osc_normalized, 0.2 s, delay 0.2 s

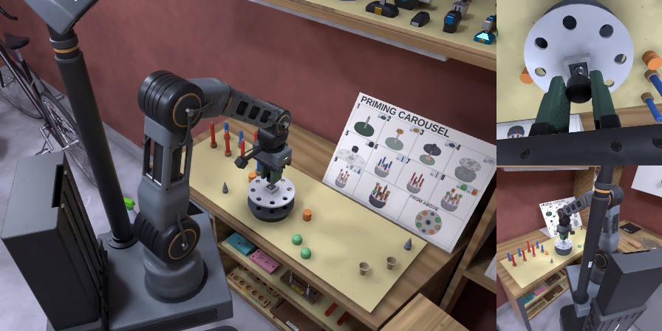R 363 179 138, 0 0 -100, -51 86 0, 24. Base. Camera 79 -675 922, 19 74 -64, 97 -26 -2

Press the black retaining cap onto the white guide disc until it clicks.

[0.004, 0.003, -0.028, 0.000, 0.000, 0.000, 0.76, 0.000, 0.000, 0.000]
